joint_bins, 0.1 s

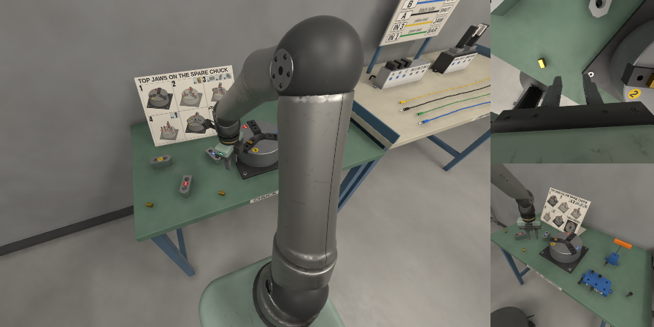R joints 18 20 22 119 -11 43 -32, 469 0 916, 0 -1 -100, 67 -74 1, 34. Torso joints 479. Camera 4 123 1486, 60 -23 -77, -36 -93 0

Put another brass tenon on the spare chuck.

122 130 130 136 125 119 132 79 128
